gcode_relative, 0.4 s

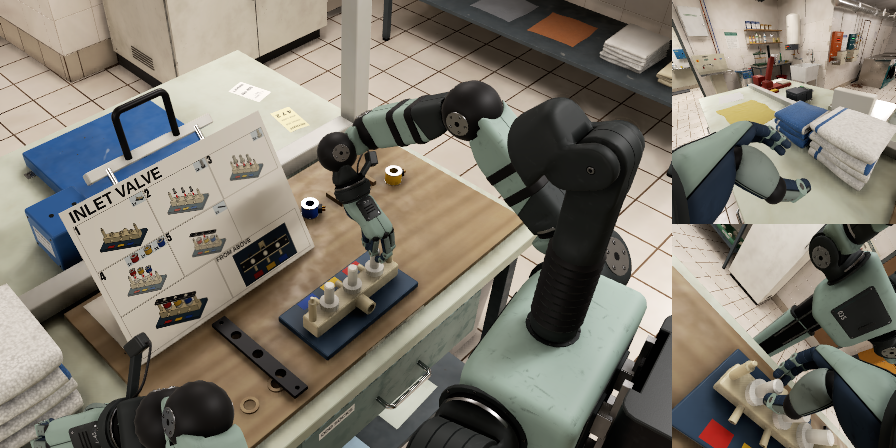R 428 -158 115, 1 1 -100, -97 22 -1, 20, tips 13 23 105, 20 56 105, 5 55 106, -8 34 55. L 481 440 268, 63 -31 -71, -45 -89 0, 44, tips 13 -11 104, 19 -67 105, 5 -68 105, -8 -33 56. Camera -71 648 1060, 43 -59 -68, -81 -59 0

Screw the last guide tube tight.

T1 G91 G1 X-0.2 Y0.5 Z0.1 A0.0 B0.3 C11.9 S0.0
T1 M100 (thumb) 0.2 0.1 0.2
T1 M100 (index) 0.1 -0.2 0.2
T1 M100 (middle) 0.0 -1.8 0.2
T2 G91 G1 X-0.2 Y0.1 Z0.1 A0.0 B0.0 C0.0 S44.3
